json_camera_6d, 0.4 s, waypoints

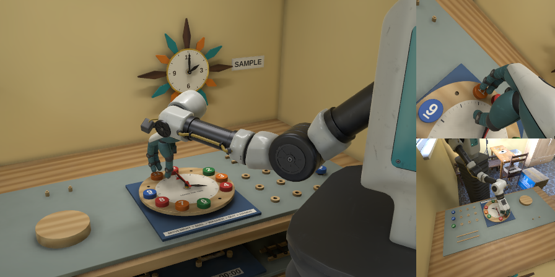R -123 84 1183, 0 93 37, -61 -29 74, 39, tips 15 20 124, 24 74 126, 6 75 126, -10 40 66, -21 40 59. Base. Camera 590, 0 -93 -37
{"arm": {"position": [-0.123, 0.084, 1.183], "rotation": [-0.793, 0.226, -0.565, -0.609, -0.292, 0.738], "gripper": 0.039, "thumb": [0.015, 0.020, 0.124], "index": [0.024, 0.074, 0.126], "middle": [0.006, 0.075, 0.126], "ring": [-0.010, 0.040, 0.066], "little": [-0.021, 0.040, 0.059]}, "base": [0.000, 0.000, 0.000]}

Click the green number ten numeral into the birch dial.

{"arm": {"position": [-0.100, 0.078, 1.191], "rotation": [-0.777, 0.233, -0.585, -0.629, -0.284, 0.723], "gripper": 0.046, "thumb": [0.015, 0.016, 0.124], "index": [0.024, 0.077, 0.125], "middle": [0.006, 0.077, 0.125], "ring": [-0.010, 0.040, 0.065], "little": [-0.021, 0.040, 0.060]}, "base": [0.000, 0.000, 0.000]}
